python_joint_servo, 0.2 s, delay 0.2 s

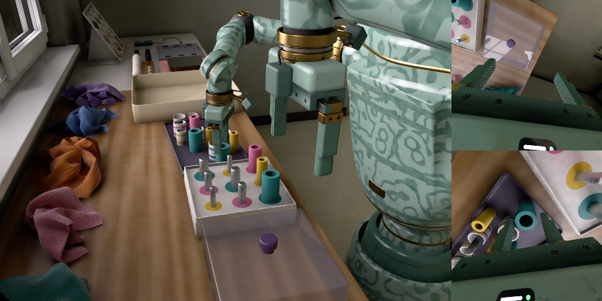R joints 115 56 -104 118 -119 99 -113, 478 -251 73, 0 -1 -100, 58 81 -1, 50. L joints 141 41 -99 91 163 -130 98, 528 229 309, 0 0 -100, 0 100 0, 110. Torso joints 182. Base. Camera 774 638 552, -29 -83 -47, -94 34 -2
right.servo_j([2.013, 0.979, -1.820, 2.064, -2.081, 1.727, -1.976])
right.gripper.move(0.050)
left.servo_j([2.459, 0.722, -1.732, 1.586, 2.850, -2.268, 1.704])
left.gripper.move(0.110)
torso.move(0.182)
base.move(0.000, 0.000, 0.000)

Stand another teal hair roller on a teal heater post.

right.servo_j([1.993, 0.979, -1.825, 2.064, -2.093, 1.708, -1.965])
